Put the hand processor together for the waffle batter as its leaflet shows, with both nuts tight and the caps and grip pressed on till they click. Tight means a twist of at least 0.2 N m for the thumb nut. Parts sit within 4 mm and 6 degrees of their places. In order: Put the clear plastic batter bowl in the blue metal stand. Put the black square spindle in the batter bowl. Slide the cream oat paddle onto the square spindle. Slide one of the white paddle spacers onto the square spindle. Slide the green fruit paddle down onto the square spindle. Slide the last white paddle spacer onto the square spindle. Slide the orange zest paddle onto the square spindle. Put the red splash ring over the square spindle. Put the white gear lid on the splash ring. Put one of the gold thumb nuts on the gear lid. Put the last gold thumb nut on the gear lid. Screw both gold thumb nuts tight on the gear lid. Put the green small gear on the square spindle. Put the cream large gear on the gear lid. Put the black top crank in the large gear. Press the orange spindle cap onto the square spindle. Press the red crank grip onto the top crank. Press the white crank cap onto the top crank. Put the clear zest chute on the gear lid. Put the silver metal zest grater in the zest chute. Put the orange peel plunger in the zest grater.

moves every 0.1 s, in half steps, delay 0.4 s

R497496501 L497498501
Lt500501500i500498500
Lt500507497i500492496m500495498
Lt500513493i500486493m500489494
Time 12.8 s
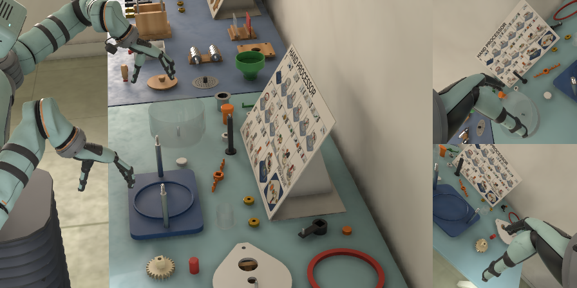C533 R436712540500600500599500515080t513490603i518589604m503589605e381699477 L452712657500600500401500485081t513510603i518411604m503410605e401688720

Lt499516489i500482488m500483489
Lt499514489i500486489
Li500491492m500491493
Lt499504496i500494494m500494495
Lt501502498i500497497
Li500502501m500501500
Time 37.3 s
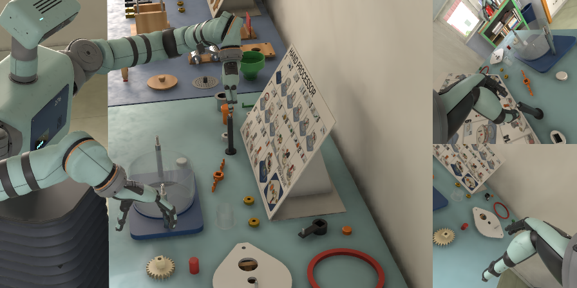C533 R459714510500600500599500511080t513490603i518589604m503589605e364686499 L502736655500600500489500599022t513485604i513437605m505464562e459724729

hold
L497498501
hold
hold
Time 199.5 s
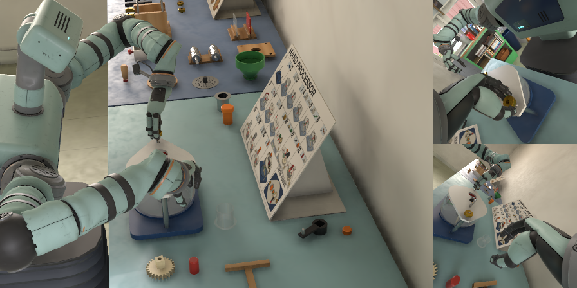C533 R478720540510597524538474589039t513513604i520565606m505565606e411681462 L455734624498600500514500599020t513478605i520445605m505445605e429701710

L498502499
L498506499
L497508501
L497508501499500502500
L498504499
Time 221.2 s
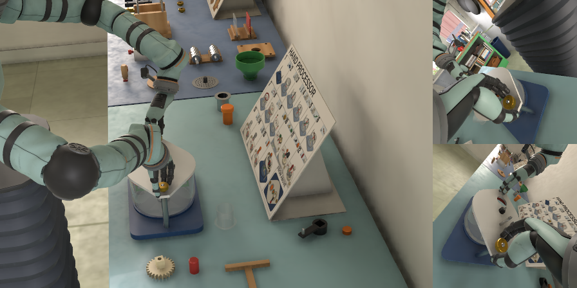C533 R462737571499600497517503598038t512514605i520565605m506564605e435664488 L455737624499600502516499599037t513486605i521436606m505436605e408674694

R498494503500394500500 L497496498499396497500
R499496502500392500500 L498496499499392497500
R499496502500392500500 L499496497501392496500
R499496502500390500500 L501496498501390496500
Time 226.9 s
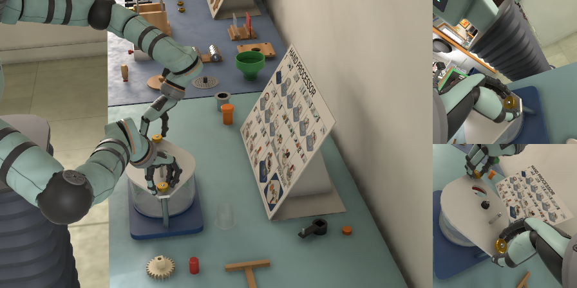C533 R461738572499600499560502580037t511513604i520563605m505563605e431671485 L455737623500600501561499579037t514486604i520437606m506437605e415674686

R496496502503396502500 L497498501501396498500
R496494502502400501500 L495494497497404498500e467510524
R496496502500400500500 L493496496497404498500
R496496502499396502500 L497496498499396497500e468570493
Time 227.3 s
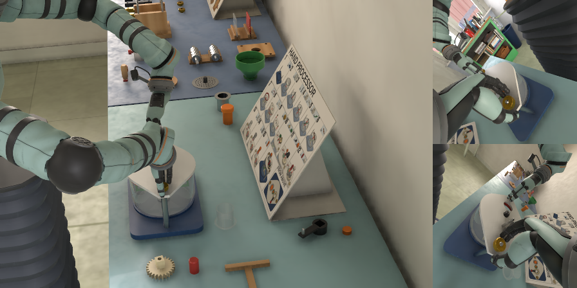C533 R462737571500600498492502600038t512514604i520565605m505565605e436667490 L455737624499600502491498600038t513486605i520435606m506435605e406672698

R496496502499392502500 L500494500501392496500
R499496502500390500500 L501494498499390494500
R500496500498390499500 L499496497501390496500
R498496499498390499500 L499494497502390497500
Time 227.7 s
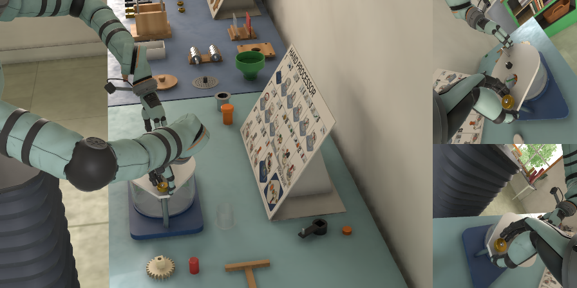C533 R462737571501600500425501566038t512514604i520565605m505565605e441671505 L454738624498600501426497567038t513486604i520435606m506435605e400679700

R498496499497412501500 L499494494503412495500
R496496499497454501500 L499494494503454495500
hold
R497496501 L498496499
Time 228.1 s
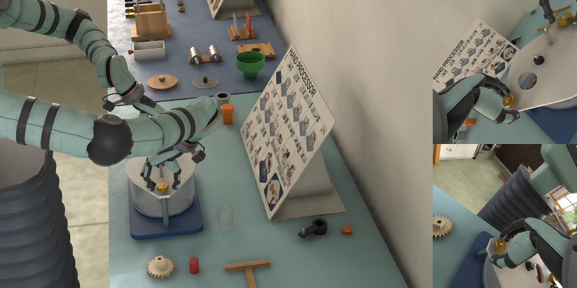C533 R462737572501600501401501490038t512514604i520565605m505565605e445670523 L455737624498600499401498490038t513486604i520435606m506435605e400696687

hold
Rt500505500i500495500m500496500 Lt499494500i500506500m500505500
R498498499
Ri500495500m500496500 Li500506500m500505500
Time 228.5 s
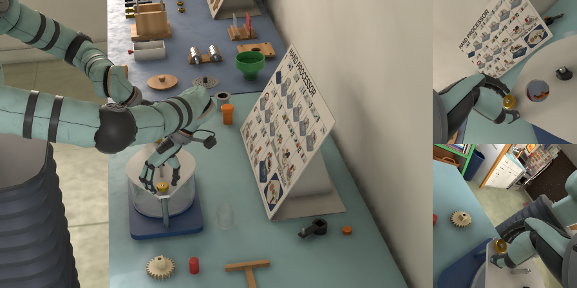C533 R462737572500600500408500460038t512514604i520565605m505565605e445670527 L455737624500600500408500460038t513486604i520435606m506435605e400701681

Rt500504500i500495500m500496500 Lt500495500i500506500m500505500
Ri500495500m500496500 Lt500496500i500506500m500505500
Rt500503500i500497500m500496500 Lt500496500i499501500m500505500
Rt500504500i499500499m500498500 Lt500498500m499500500
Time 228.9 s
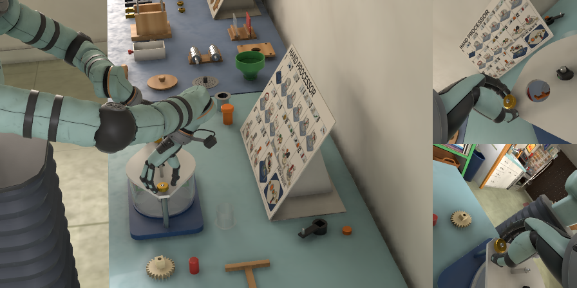C533 R462737572500600500408500460031t513517604i520560605m505561605e445670527 L455737624500600500408500460029t512482605i520441606m506440605e400701681

Rm500501500 Lt501495499i499505499m499502499
Rt500504500 Lt501491498i499509498m500505498
Rt500501500i500498500m500498500 Lt501489497i499510498m500507498
Rt501506499i500495500m500495499 Lm500506498
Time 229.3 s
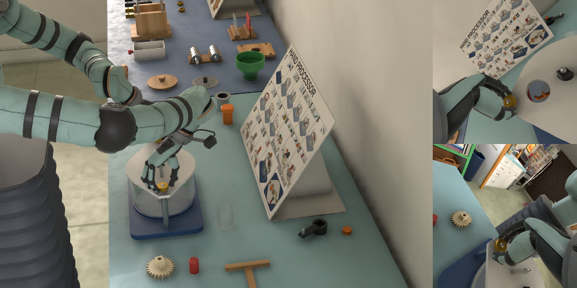C533 R462737572500600500408500460024t513521604i521557606m505558605e445670527 L455737624500600500408500460023t513478605i520443606m506443606e400701681

Rt501510497i499493499m500492498 Lt501488497m500506498
R497498498500520500500t501512496i499493498e502496494 L496498499500520500500
R497498498500564500500t501512496i499492498m500492497 L497498501499564502500t501487496i499510497m500507497
R497496501501596498500 L497498501499598502500e493422585
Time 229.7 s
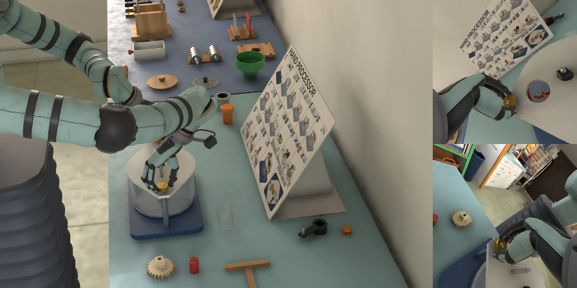C533 R462737572500600500408500460023t513523604i520558605m505558605e445670527 L455737624500600500408500460020t513477604i520444606m505444605e400701681

R497496501501608498500 L496498499498610499500t500487496
R498498499502610501500m500493498 L494498501497612501500
R498498499502608501500 L494500501499612502500
R498496499503606499500e473496414 L494500501499606502500
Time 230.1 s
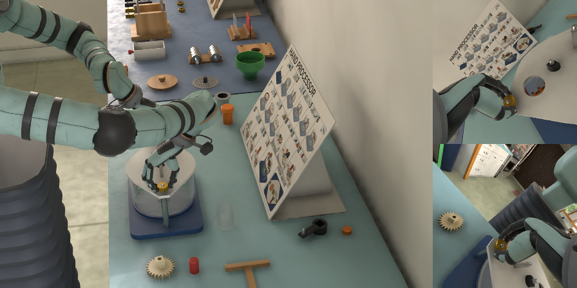C533 R462737572501600499400501502020t513524604i520556605m505556605e445670520 L455737624499600500400499502020t513477604i521445606m506445605e400691692

R498498499503600499500 L496498502497600501500
R498498499501596498500 L498498503497596501500t505488497
R498498499498598499500 L499498504499598502500
R500498500500600500500 L499498502499602502500
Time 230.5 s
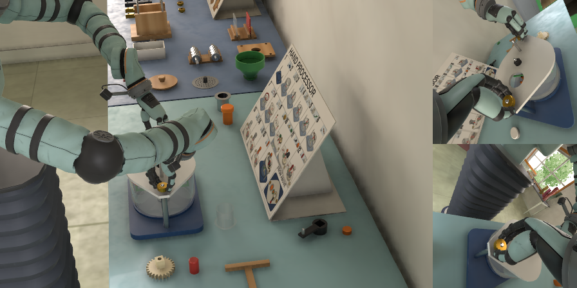C533 R462737572500600499434501575020t513523604i520556605m505556605e440670500 L455737624499600501434499575019t510476604i521445606m506443605e401674701

R497498501501592498500 L497498501497596501500
R494498501501582498500e478526475 L497498501497586501500
R496498502500584500500e462580477 L497498501500586500500
R498498499500598500500 L496498499503596499500
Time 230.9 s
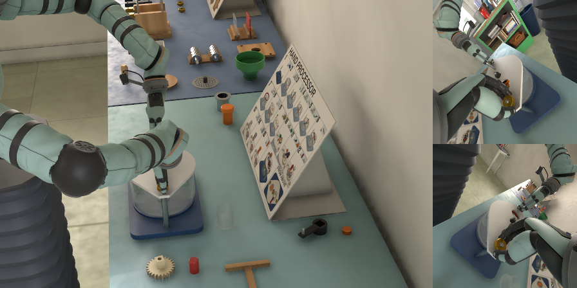C533 R462737571499600498504502600020t514523604i520556605m505556605e435664488 L455737624500600501504499600020t511477604i521445606m506444605e409671695

R500498500499608497500 L494498501503604499500
R499498502499610497500 L496498502502608501500
R499498502499610497500 L499498502502608501500
R500498500497610498500 L499498502503608499500t503485496i498507498m500505499
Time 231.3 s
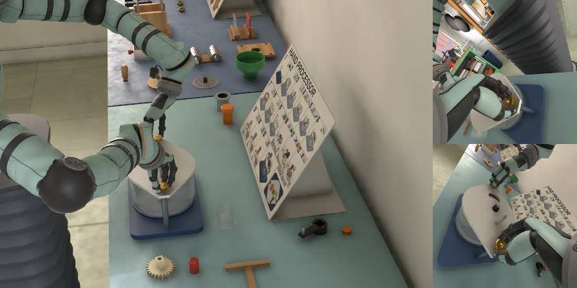C533 R462737571498600499566502575020t512523604i520556605m505556605e429675484 L455737624500600499567501574020t512478604i521446606m505445605e418673682

R499498502497592498500 L496496502503592499500
R501498503497550498500 L497498501503548499500
L497498501501514498500
Ri499496499m500496498
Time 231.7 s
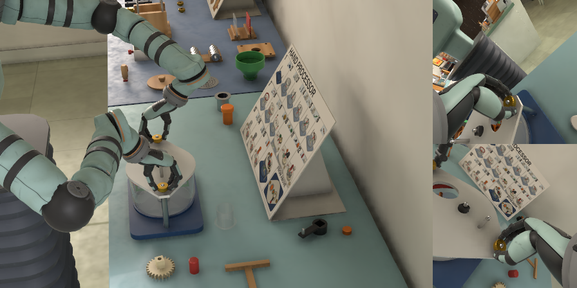C533 R462737571498600502600502501020t513522604i520555605m505555605e428691496 L455737624499600499600501500020t513478604i521446605m505445605e426672665

hold
Rt502509498i500498499m500497499 Lt500491498i499505499m500502499
R500496500497494501500t500502500i500499500m500499500 L499498502501494498500t500499500i500501500m500501500
R500498500497474501500t500499500i500501500m500501500 L499498502500474500500t500501500i500499500m500499500
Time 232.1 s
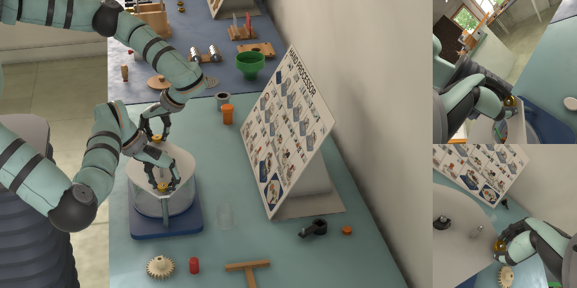C533 R462737572500600501598501478020t511522604i520555605m505555605e427696502 L455737624499600500598500478020t514479604i520446606m505446605e427672662

R498498499497436501500t500499500i500502500m500502500e510452449 L498498503500436500500t500502500i500499500m500499500
R497498501498404499500t500499500i500502500m500503500 L497498501500404500500t501502500i500498500m500498500
R497498501500392500500t500498500i500503500m500503500 L497498501500392500500t501502500i500497500m500498500e473504569
R498498499499388502500t500493500i500507500m500507500 L497496501500392500500t500506500i500491500m500492500
R497496498499388502500 L496496502498392499500t499505500
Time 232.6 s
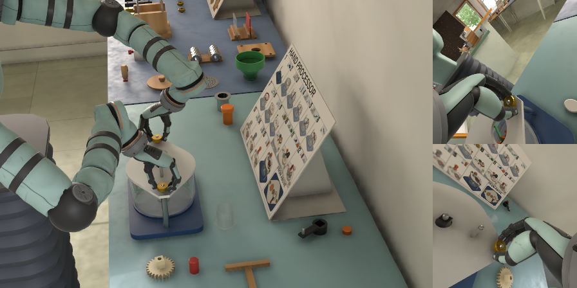C533 R462737572499600501600501493023t512520604i520556605m505556605e428691497 L455737624500600500600500493023t513480605i520445606m506445605e426672666

R496496499502392501500t501497500i500505500m500505500 L498498503498394499500t499503500
R498496499502402501500e537414510 L499498502498402499500
R504496498502412501500e532442524 L497498501498410499500e457492560
R507496497500408500500 L499498502498404499500
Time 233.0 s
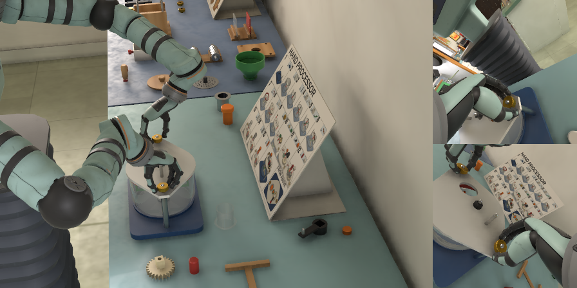C533 R462738572499600498574502568033t512516604i520561605m505561605e429676485 L455737624499600501574500567033t514484605i520439606m506439606e418673682

R502494501502396501500 L499496502498396499500
R496494502502396504500 L496496499498400499500
R496494502503402502500 L493496496498408499500e470512523
R496496502502404501500 L494496494498408499500e463556511
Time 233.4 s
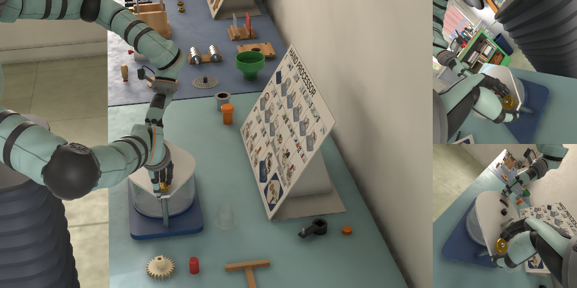C533 R462738571501600498510502599038t513514604i520564605m505565605e435665488 L455738624499600501509499600038t513486605i520435606m506436606e409671695

R498496503500398500500 L497496498499398497500
R499496502499392502500 L500494500499392494500
R497496501499390502500 L501494498501390496500
R497496501500388500500 L499496497502390497500
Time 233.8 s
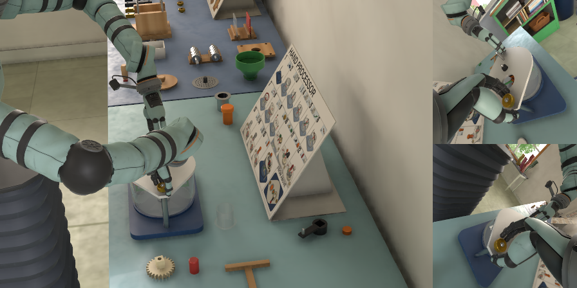C533 R462737571501600500439500579038t513514604i520564605m505565605e440671500 L454738624498600501439498580038t513486605i520435606m506436606e402673701

R497496501500388500500 L499496497502390497500
R497496501500410500500 L498494496503412495500
R497496501498454499500 L498494496503456495500
hold
